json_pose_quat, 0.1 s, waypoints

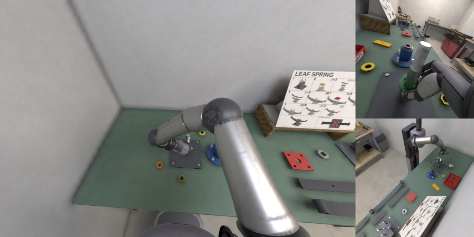R 430 -21 85, 46 -26 -85, -48 -88 0, 28, tips 13 10 104, 13 63 105, 5 38 54, -8 36 48. Base. Head 4 49. Camera 129 6 646, 66 5 -75, 7 -100 0
{"arm": {"position": [0.430, -0.021, 0.085], "rotation": [0.071, 0.931, -0.239, 0.267], "gripper": 0.028, "thumb": [0.013, 0.010, 0.104], "index": [0.013, 0.063, 0.105], "middle": [0.005, 0.038, 0.054], "ring": [-0.008, 0.036, 0.048]}, "base": [0.000, 0.000, 0.000], "head": [0.075, 0.849]}

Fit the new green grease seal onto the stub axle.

{"arm": {"position": [0.430, -0.020, 0.062], "rotation": [0.069, 0.931, -0.241, 0.267], "gripper": 0.013, "thumb": [0.013, 0.016, 0.104], "index": [0.014, 0.058, 0.105], "middle": [0.005, 0.037, 0.055], "ring": [-0.008, 0.035, 0.048]}, "head": [0.079, 0.847]}
